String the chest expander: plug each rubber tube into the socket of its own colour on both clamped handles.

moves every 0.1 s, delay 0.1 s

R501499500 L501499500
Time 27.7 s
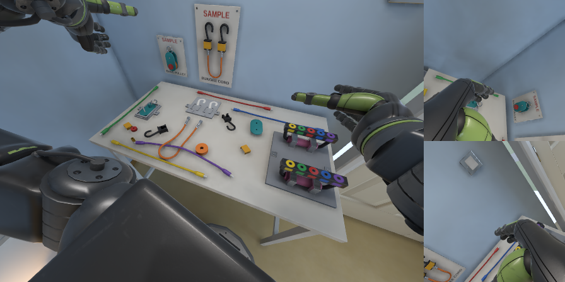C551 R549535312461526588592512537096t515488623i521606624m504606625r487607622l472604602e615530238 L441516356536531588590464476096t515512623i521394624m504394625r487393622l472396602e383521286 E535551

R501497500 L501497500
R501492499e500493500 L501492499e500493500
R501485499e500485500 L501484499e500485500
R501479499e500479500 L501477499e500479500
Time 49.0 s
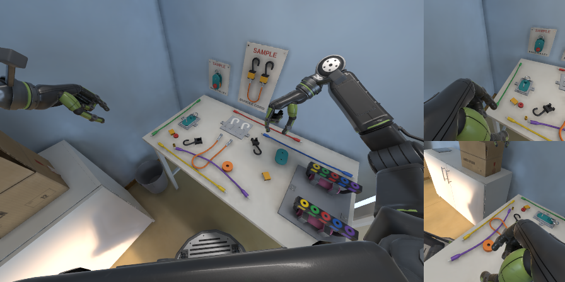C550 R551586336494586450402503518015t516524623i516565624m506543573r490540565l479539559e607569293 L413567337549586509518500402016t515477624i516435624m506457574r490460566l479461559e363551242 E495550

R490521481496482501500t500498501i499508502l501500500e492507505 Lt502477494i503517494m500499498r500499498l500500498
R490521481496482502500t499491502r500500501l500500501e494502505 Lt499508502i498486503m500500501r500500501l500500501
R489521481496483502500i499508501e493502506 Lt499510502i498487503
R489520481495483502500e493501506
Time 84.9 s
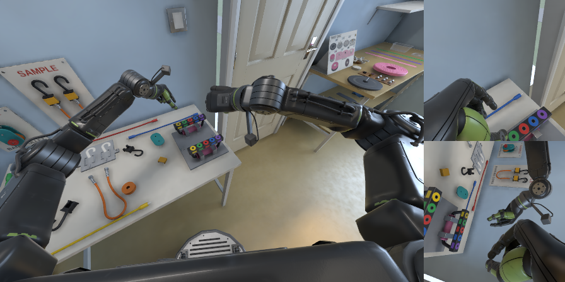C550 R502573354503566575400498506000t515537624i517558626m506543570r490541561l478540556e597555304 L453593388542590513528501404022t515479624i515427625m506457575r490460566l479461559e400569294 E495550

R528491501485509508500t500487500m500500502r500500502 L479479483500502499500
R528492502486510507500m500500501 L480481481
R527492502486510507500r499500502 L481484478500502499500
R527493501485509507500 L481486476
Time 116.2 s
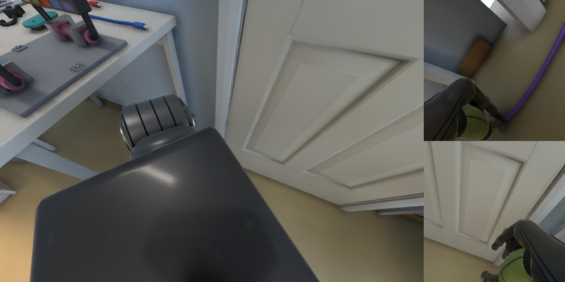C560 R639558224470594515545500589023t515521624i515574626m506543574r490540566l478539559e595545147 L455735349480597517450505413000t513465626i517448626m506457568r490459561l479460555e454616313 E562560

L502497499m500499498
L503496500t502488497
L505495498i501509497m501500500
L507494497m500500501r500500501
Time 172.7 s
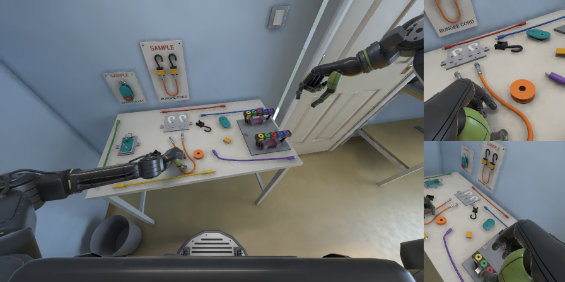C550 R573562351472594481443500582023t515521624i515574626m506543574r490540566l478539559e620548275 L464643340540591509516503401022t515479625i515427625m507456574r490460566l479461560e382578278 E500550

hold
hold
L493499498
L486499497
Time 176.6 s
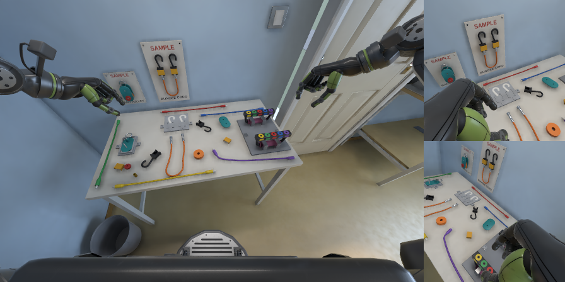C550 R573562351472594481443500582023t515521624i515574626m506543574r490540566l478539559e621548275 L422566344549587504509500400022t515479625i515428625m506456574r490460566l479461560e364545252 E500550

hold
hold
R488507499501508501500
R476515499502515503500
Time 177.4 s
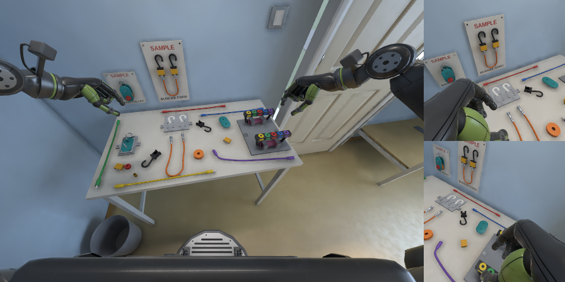C550 R558572351462592494471495596023t515521624i515574626m506543574r490540566l478539559e624551269 L422566344549587504509500400022t515479625i515428625m507456574r490460566l479461560e364545252 E500550

R471518498503518504500
R471519498502519504500
R470519498502519504500
R470518498502518504500
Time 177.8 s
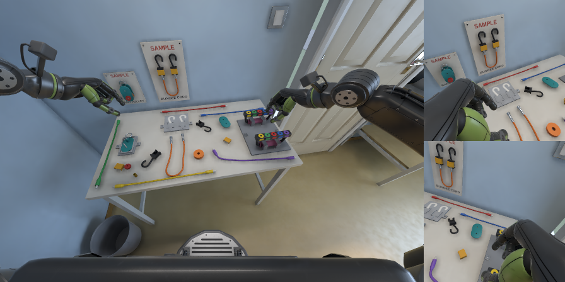C550 R545580351457590507498491600023t515521624i515574626m506543574r490540566l478539559e623554271 L422566344549587504509500400022t515479625i515428625m507456574r490460566l479461560e365545253 E500550

R471518498502518504500
R471518499503519504500
R471518499503519504500e480516527
R471518499503519504500
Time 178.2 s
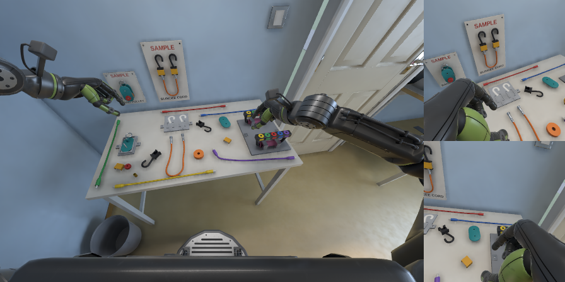C550 R532588351456587522525489596023t515521624i515574626m506543574r490540566l478539559e616561280 L422566344549587504509500400022t515479625i515428625m506456574r490460566l479461560e365545252 E500550

R471518499502518504500
R471519498502518504500
R470519498503519504500 L501499498
R470518498503519504500e456524528
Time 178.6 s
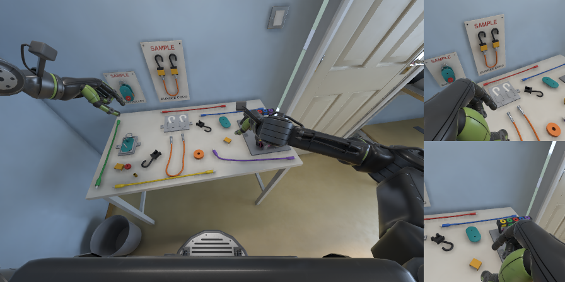C550 R520597351459584536550488586023t515521624i515574626m506543574r490540566l478539559e601571293 L422567344549587504509500400022t515479625i515428625m507456574r490460566l479461560e365545252 E500550

R470518498502518504500
R470519498502518504500
R470520498502518504500
R471520498502518503500
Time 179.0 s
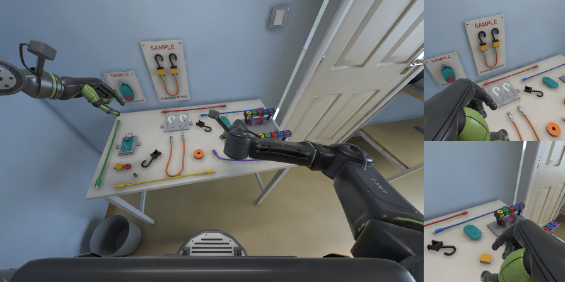C550 R508603351464580547570489571023t515521624i515574626m506543574r490540566l478539559e586579300 L422566343549587504509500400022t515479625i515428625m506456574r490460566l479461560e365545252 E500550

R473523498502518503500e450519506
R475528499502517504500e454518501
R482532501502514503500
R491535502502510502500
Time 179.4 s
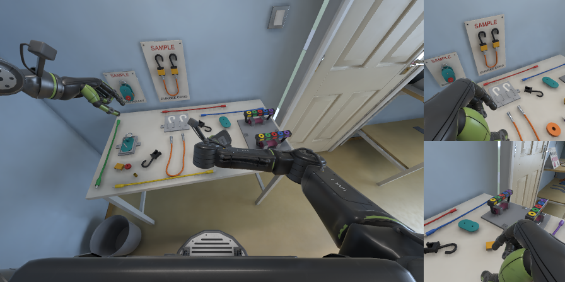C550 R496616351474577558587492549023t515521624i515574626m506543574r490540566l478539559e562590302 L423566343549587504509500400022t515479625i515428625m506456574r490460566l479461560e365545252 E500550

R501535503501506501500
R507532503e501511492
R511531503e506508493
R510528503e506507494
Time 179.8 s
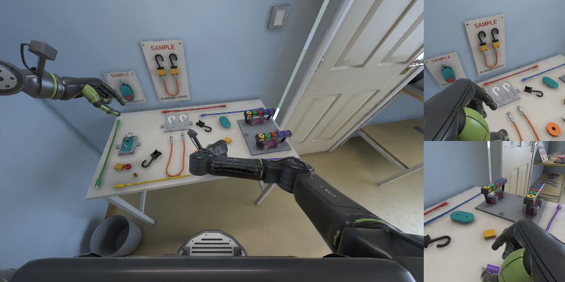C550 R498631353477576560590492544023t515521624i515574626m506543574r490540566l478539559e561596298 L423566343549587504509500400022t515479625i515428625m507456574r490460566l479461560e365545252 E500550

R507517502
R503504500
R501499499
hold
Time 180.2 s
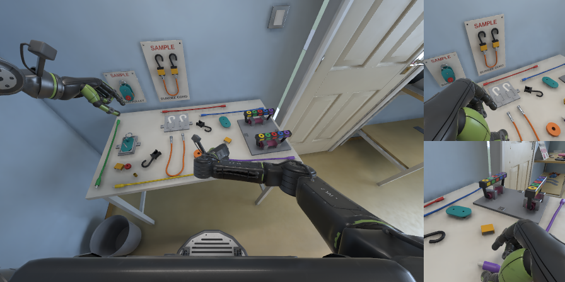C550 R499636354477577560590493544023t515521624i515574626m506543574r490540566l478539559e562597297 L423566343549587504509500400022t515479625i515428625m506456574r490460566l479461560e365545252 E500550

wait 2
L502498499
L503498499
hold
R502499500
hold
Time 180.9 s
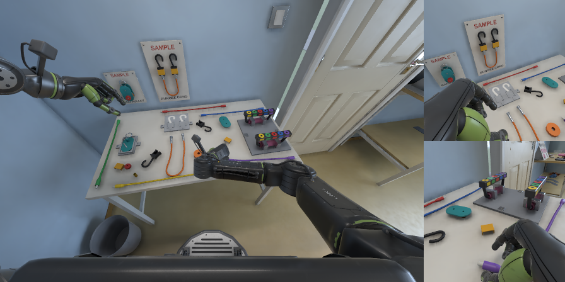C550 R499636354477577560590493544023t515521624i515574626m506543574r490540566l478539559e562597297 L423566344549587504509500400022t515479625i515428625m507456574r490460566l479461560e365545253 E500550

R501498499
R501503499t500505500i499496500
R502512499501498501500
R503516498i500495500
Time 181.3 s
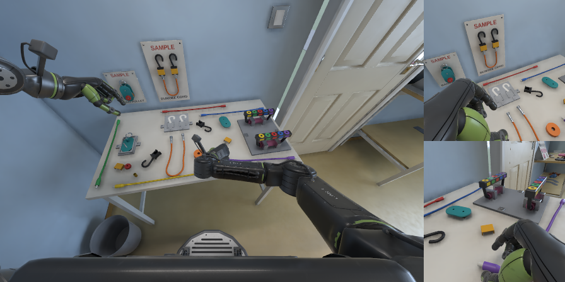C550 R500637354477576560589493544020t515523624i515573626m506543574r490540566l478539559e563598296 L423566344549587504509500400022t515479625i515428625m506456574r490460566l479461560e365545253 E500550

R503514498500498500500
R502511499t501510498i502489498m500500498r500500498l501500499e499508493
R502510499t501504499i501495499m500501500r500500499l501500500e498510491
R501507499t501512497i501488496m500500498r500500498l501500498e497507494
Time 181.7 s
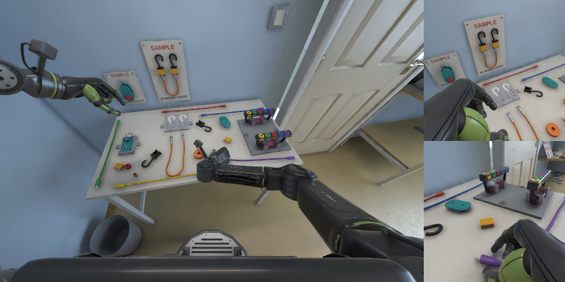C550 R500643354475576560588493546009t516530623i516564625m506543573r490540565l479539559e563601293 L423566344549587504509500400022t515479625i515428625m507456574r490460566l479461560e365545253 E500550

Rt498495501i499505501m500500502r500500501l500500501
Rt496493502i499507502 L501499500
Rt495491502i499508502
R501503500t494490503i499503501
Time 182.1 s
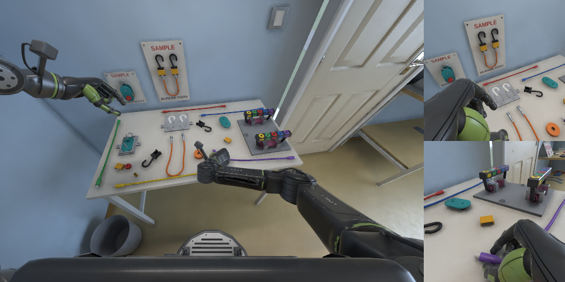C550 R500644354475576560588493546009t519532623i515567626m506543574r490540566l479539559e563602293 L423566344549587504509500400022t515479625i515428625m506456574r490460566l479461560e365545253 E500550

Rt496499502i500495500
R500502499499498499500t496501501i500493500
R500501500499497499500t497502500i501492499
Rt497503500i501493499
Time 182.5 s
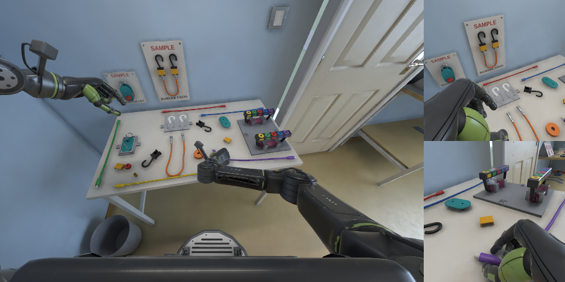C550 R500644354474576560588493547006t519533624i515565626m506543575r490540566l478539560e563601293 L423566344549587504509500400022t515479625i515428625m507456574r490460566l479461560e365545253 E500550

Rt497500501
Rt498506498i501492497m500500499r500500499l500500499
Rt499515494i503482493m500500497r500500497l501500497
Rt500524489i504476489
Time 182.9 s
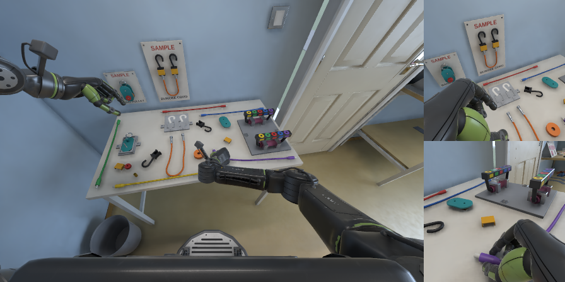C550 R500643354473576559587493549003t518534625i516560626m506544574r490540566l478539559e564601293 L423566344549587504509500400022t515479625i515428625m506456574r490460566l479461560e365545253 E500550

Ri504477491m500500497r500500497l501501497
R502501499i503477490m500500497r500500497l501501498
Rt500522491m500500497l501500498
R502500499m500500497r500500497l500500498
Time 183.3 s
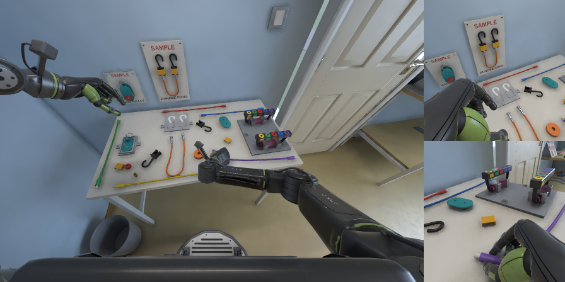C550 R500644354473576559587493549001t518536623i516560625m506544570r490540562l479540555e564601293 L423566344549587504509500400022t515479625i515428625m506456574r490460566l479461560e365545253 E500550

R502497499500499499500
R502492499500499498500m500500497r500501497l500500498 L501498499
R501486499500498498500t500518493i503481492m500500497r500501497l500501498
R501480499501496497500t500510497i502488496m500500497l500501498
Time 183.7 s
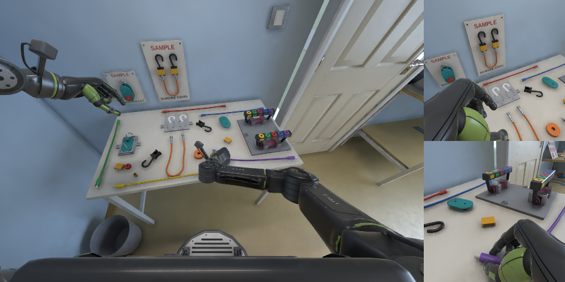C550 R500642354474577559586491550002t518535623i516560625m506544567r490541559l479540553e565600294 L423566344549587504509500400022t515479625i515428625m506456574r490460566l479461560e365545253 E500550

R503473499503492493500t500508498i502489497m500500497r500501498
R504467499505489489500m500501498l500501499e512482512
R506464498505488488500t500510497i502490497m500501498r500501499e515478513
R508462499505487488500r500502499e517476512
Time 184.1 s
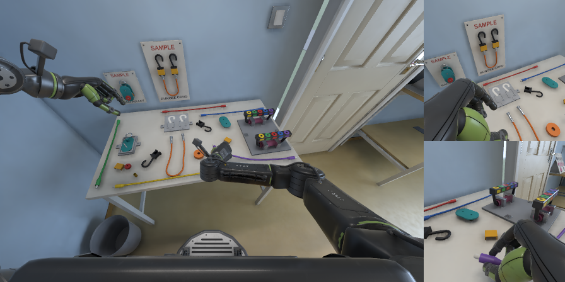C550 R501630354476577559577478560003t517534624i516559625m506545563r490542556l478541551e570593298 L423566344549587504509500400022t515479625i515428625m507456574r490460566l479461560e365545253 E500550

R509461499505487488500e520475511
R510460499505487488500e520473510
R510459498505487488500e520472508
R510459498505487487500e521471506
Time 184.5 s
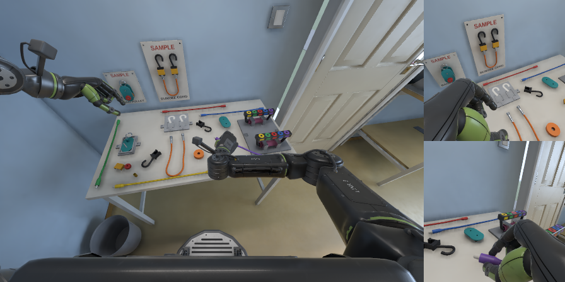C550 R505614353478577561559461571004t517534624i516559626m506545563r490543556l478542551e579582302 L423566344549587504509500400022t515479625i515428625m507456574r490460566l479461560e365545253 E500550

R511459499505487488500e521470504
R510460499505487488500e522470502
R510460498505487488500e522469500
R510460498505487488500t501511497i501491497e523469497
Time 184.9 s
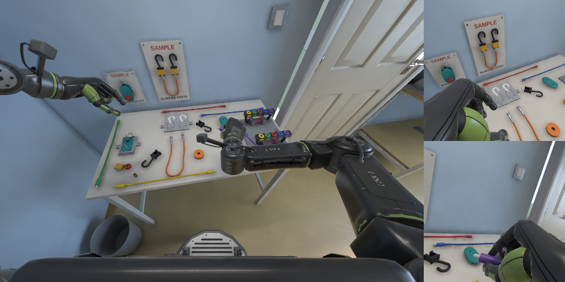C550 R509597353480576562535446576004t517534624i516559626m506545563r490543556l478542551e589569303 L423566344549587504509500400022t515479625i515428625m507456574r490460566l479461560e365545252 E500550

R510461499505487488500e522467495
R510462499505487488500
R509468498505488488500
R508472498506487488500
